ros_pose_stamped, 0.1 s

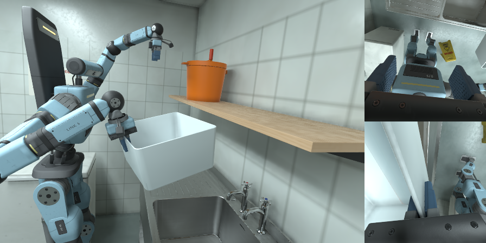R 346 -588 1381, 30 7 -95, -93 -21 -31, 4. L 510 38 1778, 0 0 -100, 0 -100 0, 94. Camera 337 -1366 1620, 26 95 -17, 97 -25 8
right_pose: {position: {x: 0.3459, y: -0.5884, z: 1.3811}, orientation: {x: -0.772, y: 0.615, z: -0.097, w: 0.125}}
right_gripper: {position: 0.0039}
left_pose: {position: {x: 0.5103, y: 0.0382, z: 1.7776}, orientation: {x: 1.000, y: 0.000, z: 0.000, w: 0.000}}
left_gripper: {position: 0.0940}

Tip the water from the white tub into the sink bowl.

right_pose: {position: {x: 0.3503, y: -0.5862, z: 1.3350}, orientation: {x: -0.781, y: 0.601, z: -0.099, w: 0.139}}
right_gripper: {position: 0.0000}
left_pose: {position: {x: 0.5097, y: 0.0394, z: 1.7778}, orientation: {x: 1.000, y: 0.000, z: 0.000, w: 0.001}}
